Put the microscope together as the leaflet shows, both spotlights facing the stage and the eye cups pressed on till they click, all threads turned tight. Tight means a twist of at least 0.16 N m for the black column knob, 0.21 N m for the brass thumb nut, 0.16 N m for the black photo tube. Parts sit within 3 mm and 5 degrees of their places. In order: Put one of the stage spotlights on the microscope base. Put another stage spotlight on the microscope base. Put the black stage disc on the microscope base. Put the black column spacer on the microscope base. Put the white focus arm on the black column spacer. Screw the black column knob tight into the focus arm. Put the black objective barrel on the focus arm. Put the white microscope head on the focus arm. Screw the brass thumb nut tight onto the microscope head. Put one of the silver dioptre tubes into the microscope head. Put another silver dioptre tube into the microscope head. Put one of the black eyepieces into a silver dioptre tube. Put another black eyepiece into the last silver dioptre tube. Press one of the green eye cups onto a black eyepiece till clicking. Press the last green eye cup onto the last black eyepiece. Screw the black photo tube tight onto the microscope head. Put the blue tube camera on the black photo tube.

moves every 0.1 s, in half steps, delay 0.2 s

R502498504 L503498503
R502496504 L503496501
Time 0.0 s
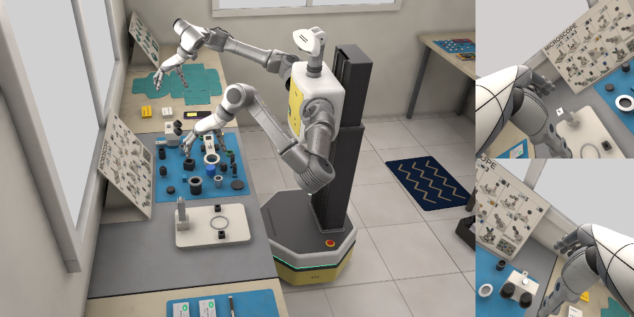C537 R430710665500600500401500486104t509490633i525612635m507613635r489613631e476687748 L475707542500600500599500514104t509510633i525388635m507387635r489387631e565708513

R503490501e498496496 L501490502e494496501
R503484501e498488496 L502484504e494488501
R502478504e499480498 L503476503e496480500
R502470504e499474498 L503470503e496474500
R503464503e499468498 L503464503e496468500
R503458501e498462496 L501458502e494464501
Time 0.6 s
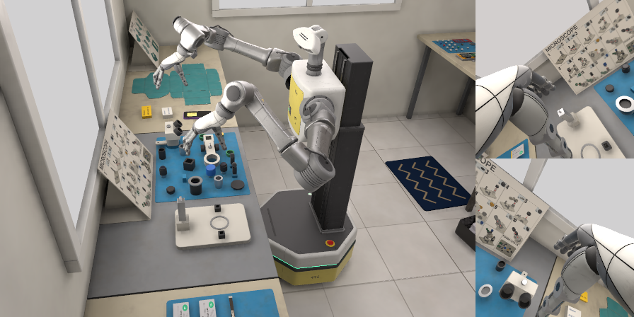C537 R429706665500600500401500486104t509490633i525612635m507613635r489613631e476683748 L476703542500600500599500514104t509510633i525388635m507387635r489387631e565704513

R501452502e498458496 L501452502e492458501
R501446502e500454496 L503446503e492454501
R502450504e500458496 L503448503e492458501
R503458503e499464498 L503456503e494464501
R503460503e499464498 L502458504e494462501
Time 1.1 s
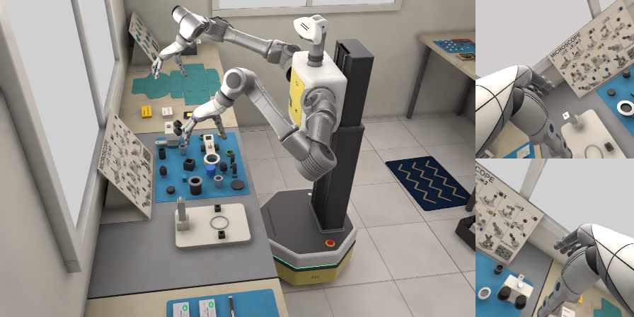C537 R429695665500600500401500486104t509490633i525612635m507613635r489613631e477673748 L475692542500600500599500514104t509510633i525388635m507387635r489387631e564694513

R501462502e499464498 L501460502e496464500
R502458504e498464496 L503458501e494464501
R503460503e498464496 L503460503e496464500
R503462503e499466498 L502462504e496464500
R502462504e498466496 L502462504e494466501
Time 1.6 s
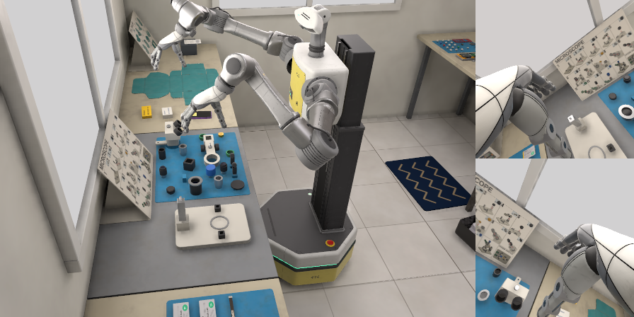C537 R429684665500600500401500486104t509490633i525612635m507613635r489613631e477663748 L475681542500600500599500514104t509510633i525388635m507387635r489387631e564684513

R501460502e498466496 L503460503e494466501
R503460501e498464496 L503460503e494466501
R503460503e499464498 L503460503e494464501
R503464503e497466499 L503462503e496466500
R502460504e497462499 L502458504e496462500
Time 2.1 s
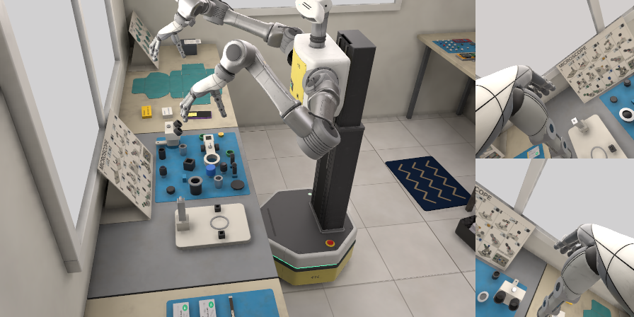C537 R429674665500600500401500486104t509490633i525612635m507613635r489613631e477653748 L475671542500600500599500514104t509510633i525388635m507387635r489387631e564674513

R502454504e498458496 L501452502e494458501
R502452504e498458496 L503452501e494458501
R503454503e498458496 L503454503e494458501
R503452503e498456496 L503452503e494456501
R502454504e498458496 L503454503e494458501
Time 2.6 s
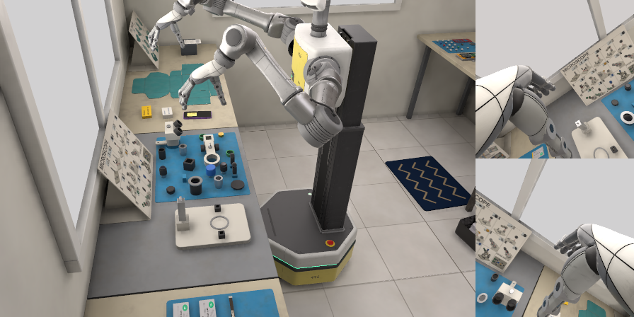C537 R429662665500600500401500486104t509490633i525612635m507613635r489613631e477639748 L475659542500600500599500514104t509510633i525388635m507387635r489387631e564660513

R502454504e498458496 L502454504e494458501
R503454503e498458496 L502452504e494458501
R503452501e498456496 L503452503e494458501
R502454504e498456496 L503452503e494458501
R502454504e499458498 L503454503e494458501
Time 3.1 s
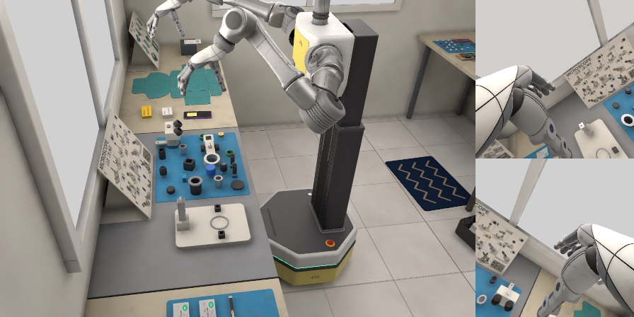C537 R430649665500600500401500486104t509490633i525612635m507613635r489613631e477627748 L475646542500600500599500514104t509510633i525388635m507387635r489387631e564648513

R503456503e498460496 L502454504e494458501
R503456503e498460496 L502456504e494460501
R502454504e498458496 L503454503e494460501
R502454504e498458496 L503454503e494458501
R503454503e498458496 L503454503e494458501
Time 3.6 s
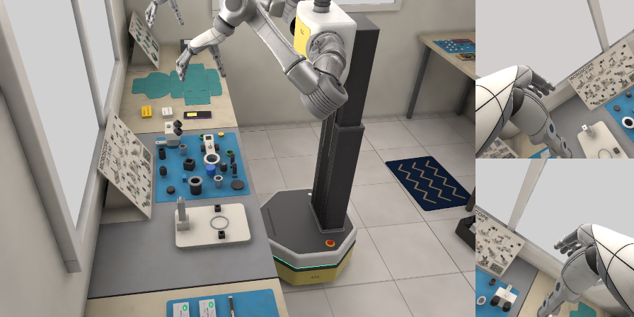C537 R430639665500600500401500486104t509490633i525612635m507613635r489613631e477617748 L475636542500600500599500514104t509510633i525388635m507387635r489387631e564638513

R503454503e498458496 L503454503e494458501
R503454503e498458496 L503452503e494458501
R502454504e498458496 L503454503e494458501
R502456504e498460496 L503456503e494460501
R503460503e498462496 L502460504e496462500
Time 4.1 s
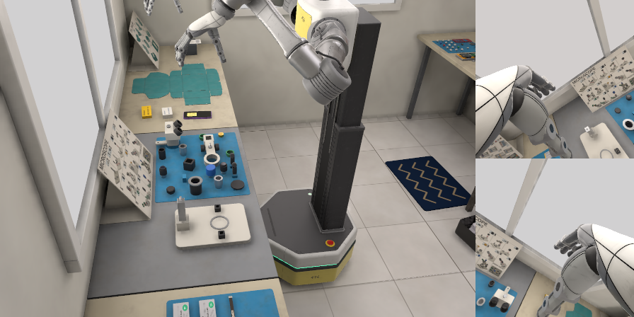C537 R430626665500600500401500486104t509490633i525612635m507613635r489613631e477603748 L475623542500600500599500514104t509510633i525388635m507387635r489387631e564624513

R503468503e497466499 L502466504e496466500
R502474504e497474499 L503472503e497472499
R502480504e498484496 L503480503e495482498
R503488503e498492496 L503488503e494492501
hold
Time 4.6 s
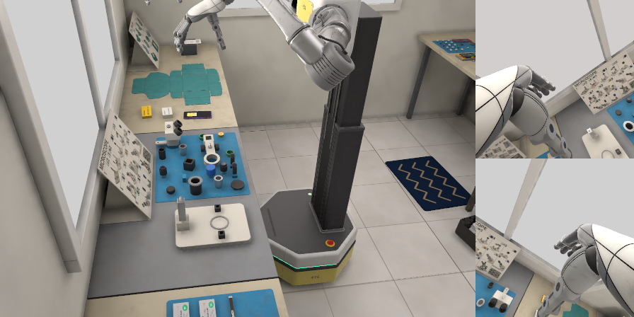C537 R429617665500600500401500486104t509490633i525612635m507613635r489613631e476595749 L475615542500600500599500514104t509510633i525388635m507387635r489387631e565616513

hold
hold
hold
L503496503 B500501501
B499506509
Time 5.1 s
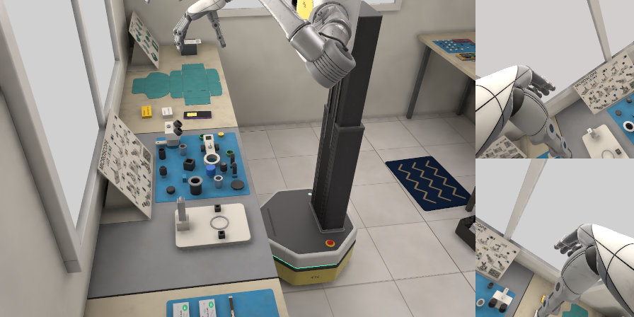C537 R429616665500600500401500486104t509490633i525612635m507613635r489613631e476594749 L475613542500600500599500514104t509510633i525388635m507387635r489387631e565615513

B498513521
B497521533
B496529545
B495536556
B494542565
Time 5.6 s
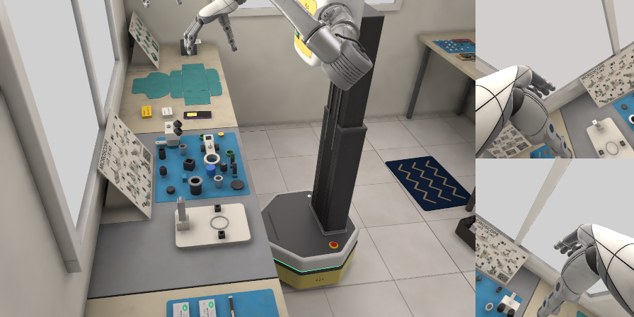C537 R432616643500600499403500477104t509490633i525612635m507613635r489613631e472594729 L490613525500600500597500523104t509510633i525388635m507387635r489387631e582615502

B493546571
B492548575
B491549576
B491549576
B492546573
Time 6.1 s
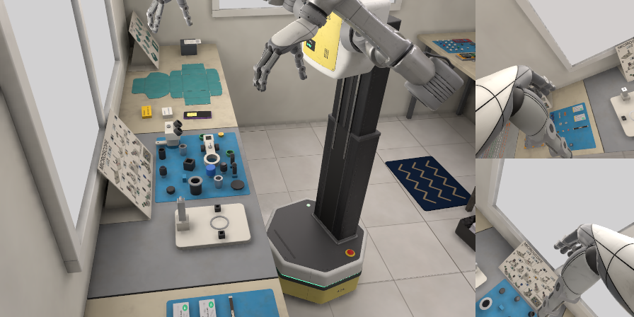C537 R454616576500600500412500452104t509490633i525612635m507613635r489613631e469594671 L540614477500600500588500548104t509510633i525388635m507387635r489387631e635615481

B493543567
B494538559
B495532550
B497525539
B498517527
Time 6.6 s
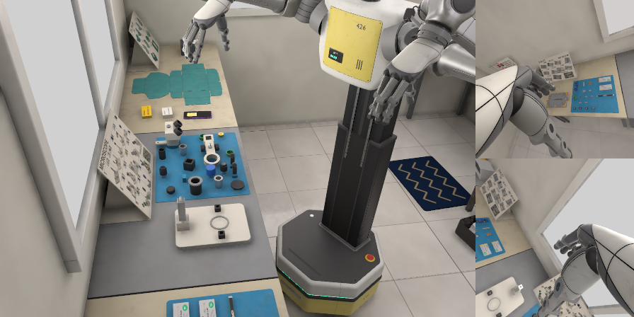C537 R489616524500600501426500433104t509490633i525612635m507613635r489613631e480594621 L595614449500600501574500567104t509510633i525388635m507387635r489387631e685615475

B499508513
hold
hold
hold
hold
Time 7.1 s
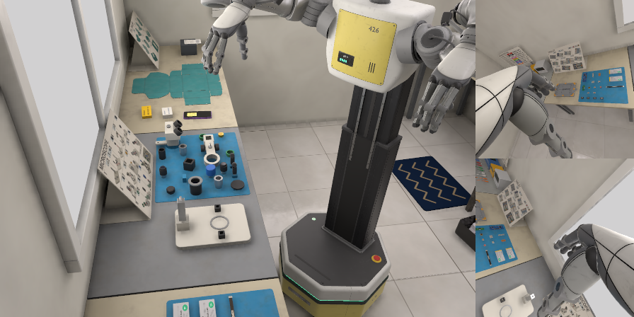C537 R496616515500600500429500429104t509490633i525612635m507613635r489613631e483594611 L607613445500600500571500571104t509510633i525388635m507387635r489387631e696615475

hold
hold
hold
hold
hold
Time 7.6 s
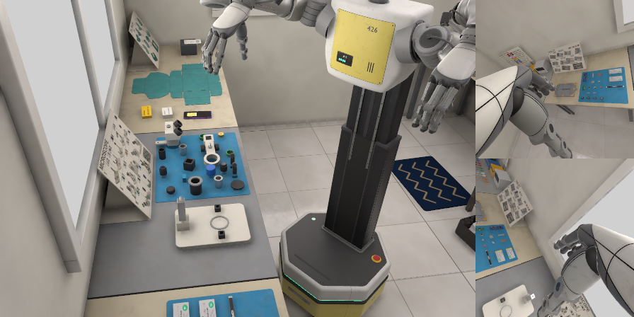C537 R497616515500600500429500430104t509490633i525612635m507613635r489613631e484594610 L607613445500600500571500570104t509510633i525388635m507387635r489387631e696615475

hold
Ri499500500m500497500
Ri497500500m499479497r499486501
Ri494500500m499449481r499458493
Ri493500499m500441454r500435464
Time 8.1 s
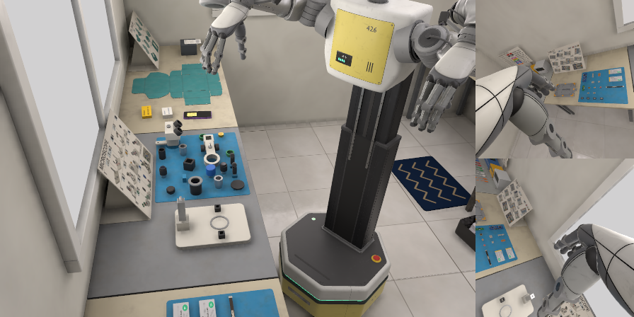C537 R496616516500600500429500430104t509490633i524612635m506611635r489613631e484594611 L606613445500600500571500570104t509510633i525388635m507387635r489387631e696615475

Rm501459451r501448445
Rm501485466r502474453
hold
Rm500499496r501499493
Rr500500495
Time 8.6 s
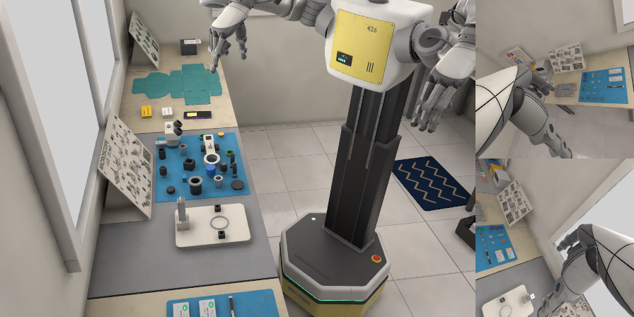C537 R496616515500600500429500430074t509490633i517612634m506547583r489543578e484594611 L606613445500600500571500570104t509510633i525388635m507387635r489387631e696615475

R502498504m500500499
R503500503499498498500
R508504503498496494500
R516508502496492491500
R525512502494488485500e493518505
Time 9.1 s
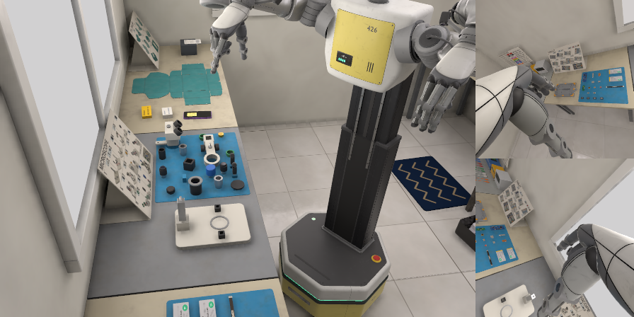C537 R497617515502600500430501429074t509490633i517612634m506547580r489543572e483595611 L607613445500600500571500570104t509510633i525388635m507387635r489387631e696615475

R535516500491484478500e491520510
R544514501489482470500e488530514
R554512503484480463500e486542517
R561506506482478458500e484544524
R565496509479478450500e484548529
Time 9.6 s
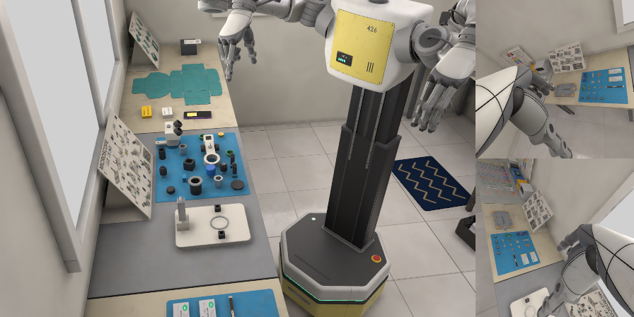C537 R508620514524597492442508419074t509490633i517612634m506547581r489543572e480601614 L607613445500600500571500570104t509510633i525388635m507387635r489387631e696615475

R566482513474478444500e483560531
R567466519471482436500e483564538
R557448526468486431500e486564543
R541430530466490425500e487570547
R517412534465496419500e490570552
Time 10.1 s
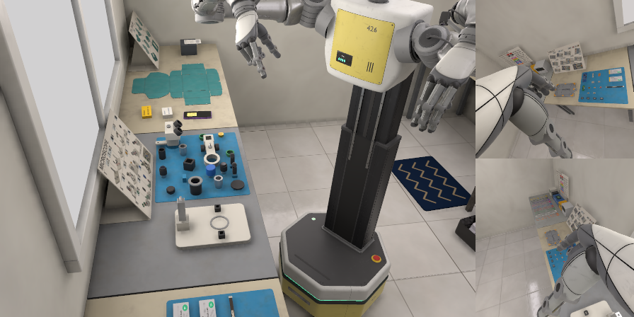C537 R528613516569569479463510408074t509490633i517612634m506547581r489543572e476614624 L607613445500600500571500570104t509510633i525388635m507387635r489387631e696615475

R488400538465504413500e493572560
R452396540467512408500e497576564
R416400542472520403500e502574565
R384414543478526398500e506572565
R357434542488530394500e510566563
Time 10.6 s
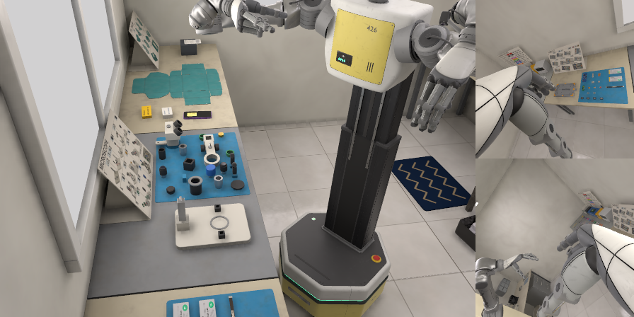C537 R522584525592494462463509408074t509490633i517612634m506547581r489543572e475630642 L607613445500600500571500570104t509510633i525388635m507387635r489387631e696615475

R345462540498530388500e513558560
R350490536506524382500e513546555
R368518526516514376500
R397544514525502370500
R435566502526490363500
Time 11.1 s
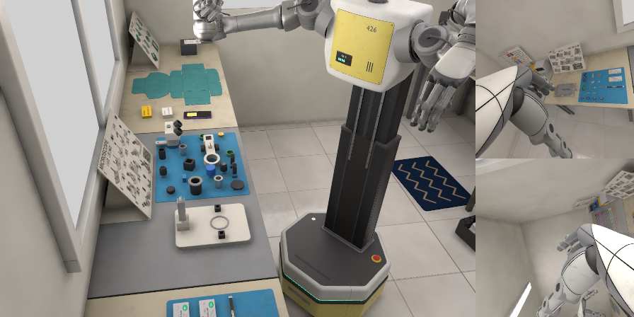C537 R482574533535425444471548417074t509490633i517612634m506547581r489543572e478641659 L606613445500600500571500570104t509510633i525388635m507387635r489387631e696615475

R476584491531482358500e504506514
R515602485536478356500e501500508
R547620488544478359500e499490509
R570638501552482367500
R578654521559490379500e501484523
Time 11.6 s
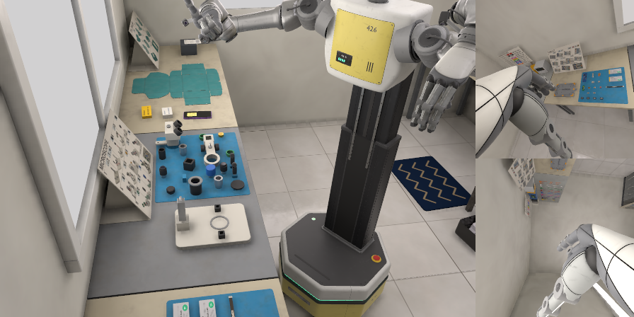C537 R474600530455456422559551437074t509490633i517612634m506547581r489543572e479643664 L606613445500600500571500570104t509510633i525388635m507387635r489387631e696615475

R571672550569498392500e505486533
R552688582575506407500e511490552
R526700617580512427500e520494572
R502694643578512449500e527498580
R489670653569508464500e531496578
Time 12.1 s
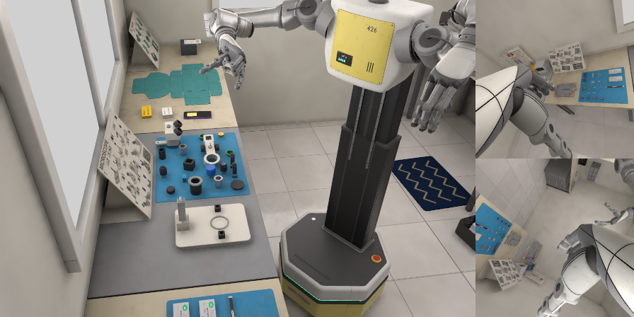C537 R490646542453544423588510453074t509490633i517612634m506547581r489543572e481642673 L607613445500600500571500570104t509510633i525388635m507387635r489387631e696615475

R487640649561504474500e530492570
R496616643553502477500e529486564
R504594636548498480500e527486554
R513576627542496480500e525486544
R518560618537494480500e522486536
